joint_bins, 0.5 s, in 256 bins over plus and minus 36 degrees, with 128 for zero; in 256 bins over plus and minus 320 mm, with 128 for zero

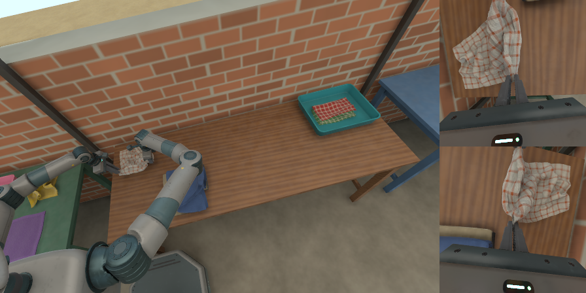R joints 69 35 -79 84 -102 74 -42, 692 -175 121, 8 22 -97, 100 -2 7, 4. L joints 76 22 -91 82 -101 70 -26, 684 43 120, 9 -18 -98, -100 -6 -8, 11. Torso joints 793. Base. Camera -70 -568 1198, 56 -4 -83, -23 -97 -11

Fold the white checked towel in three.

146 132 132 147 124 142 145 7 146 134 134 142 129 139 131 11 128 128 128 128
